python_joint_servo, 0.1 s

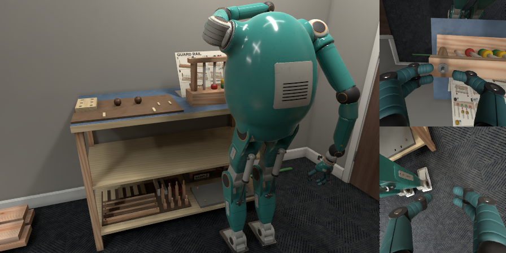R joints -33 17 -15 51 136 -15 -15, -99 -324 413, 30 13 -94, -24 -95 -21, 39, tips 0 -29 145, 12 28 147, -12 28 147. L joints 115 1 -65 66 99 -98 -2, 332 -212 1079, 0 0 -100, 3 100 0, 32, tips 0 25 130, 12 -24 130, -12 -24 131. Torso joints 486. Base. Camera -1053 707 1237, 89 -29 -37, -31 -95 -1
right.servo_j([-0.575, 0.303, -0.256, 0.894, 2.377, -0.259, -0.255])
right.gripper.move(0.039)
right.move_thumb(0.000, -0.029, 0.145)
right.move_index(0.012, 0.028, 0.147)
right.move_middle(-0.012, 0.028, 0.147)
left.servo_j([2.000, 0.016, -1.128, 1.152, 1.722, -1.706, -0.027])
left.gripper.move(0.032)
left.move_thumb(0.000, 0.025, 0.130)
left.move_index(0.012, -0.024, 0.130)
left.move_middle(-0.012, -0.024, 0.131)
torso.move(0.486)
base.move(0.000, 0.000, 0.000)

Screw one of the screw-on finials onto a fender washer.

right.gripper.move(0.040)
right.move_index(0.012, 0.028, 0.146)
right.move_middle(-0.012, 0.028, 0.146)
left.servo_j([2.022, 0.018, -1.109, 1.132, 1.734, -1.727, -0.035])
